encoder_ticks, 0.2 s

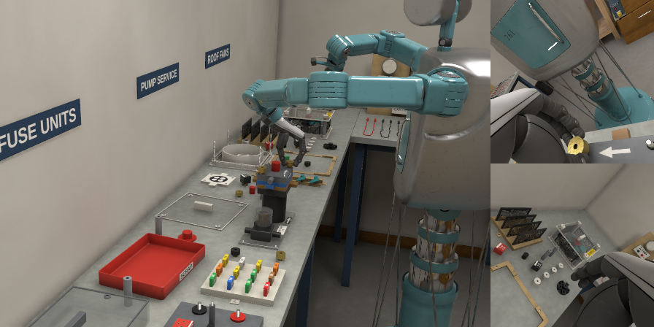R joints 111 62 -100 123 70 -115 129, 427 -361 270, 0 0 -100, 26 -97 0, 96, tips 15 -12 123, 24 105 124, 6 106 125. L joints 100 31 -107 76 132 -87 -109, 451 163 177, 0 1 -100, 85 53 1, 17, tips 14 -30 124, 24 -62 125, 7 -62 125. Torso joints 327. Base. Camera 166 1733 699, 25 -92 -32, -96 -27 4
3314,2748,915,3443,2848,743,3518,96,15,-12,123,24,105,124,6,106,125,3186,2400,832,2915,3552,1053,805,17,14,-30,124,24,-62,125,7,-62,125,327,0,0,2048

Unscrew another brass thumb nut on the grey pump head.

3316,2748,916,3443,2849,742,3517,96,15,-12,123,24,105,124,6,106,125,3211,2518,810,3050,3563,1270,1068,2,17,-42,121,22,-55,123,6,-56,123,326,0,0,2048
